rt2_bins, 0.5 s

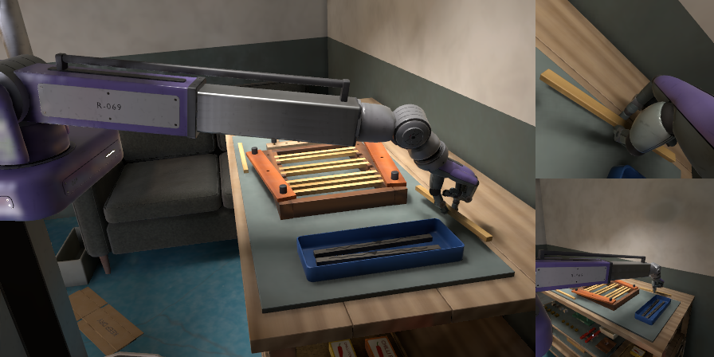R 892 120 51, 0 0 -100, 94 35 0, 0, tips 15 39 121, 16 63 122, 7 32 75, -8 28 68, -16 30 58. Base. Camera 663 -749 521, -16 90 -41, 99 14 -7

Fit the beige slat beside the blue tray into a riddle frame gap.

0 103 147 170 124 135 173 255 129 128 129 128 128 128 128 128 125 128 129 127 128 128 128 128 128 128
